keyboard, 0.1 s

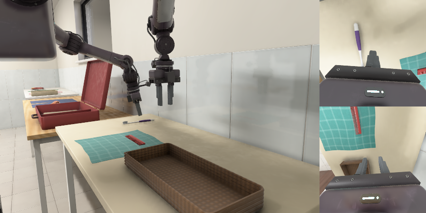R 17 125 860, 0 100 0, 86 1 51, 34. L -116 240 1241, 21 98 5, 21 0 -98, 0. Base. Camera 302, 0 16 99, 100 3 0

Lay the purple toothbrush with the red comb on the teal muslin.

L> d1 f2 w6 q1 z40
